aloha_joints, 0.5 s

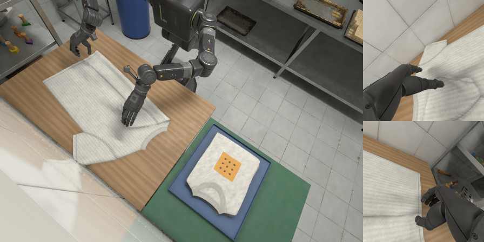R joints -46 143 52 99 75 -73 98, 591 -252 107, 3 -2 -100, 81 -59 4, 40, tips 15 19 124, 21 74 125, 4 74 125, -13 75 122, -28 76 110. L joints 103 32 -84 67 67 -68 39, 712 207 116, 3 0 -100, -100 -1 -3, 70, tips 62 -31 119, 22 -113 121, 4 -120 122, -14 -123 115, -35 -116 94. Torso joints 186. Base. Camera 975 564 945, -40 -14 -91, -56 82 11
[1.806, 0.557, -1.466, 1.174, 1.162, -1.179, 0.678, 0.73, 0.062, -0.031, 0.119, 0.022, -0.113, 0.121, 0.004, -0.120, 0.122, -0.014, -0.123, 0.115, -0.035, -0.116, 0.094, -0.801, 2.497, 0.909, 1.736, 1.301, -1.275, 1.708, 0.42, 0.015, 0.019, 0.124, 0.021, 0.074, 0.125, 0.004, 0.074, 0.125, -0.013, 0.075, 0.122, -0.028, 0.076, 0.110, 0.186, 0.000, 0.000, 0.000]

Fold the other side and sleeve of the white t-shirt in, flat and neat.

[1.805, 0.556, -1.466, 1.173, 1.163, -1.179, 0.678, 1.00, 0.015, 0.013, 0.123, 0.021, -0.106, 0.124, 0.004, -0.107, 0.125, -0.013, -0.106, 0.121, -0.028, -0.105, 0.102, -0.801, 2.497, 0.909, 1.735, 1.301, -1.275, 1.708, 0.42, 0.015, 0.019, 0.124, 0.021, 0.074, 0.125, 0.004, 0.074, 0.125, -0.013, 0.075, 0.122, -0.028, 0.076, 0.110, 0.186, 0.000, 0.000, 0.000]
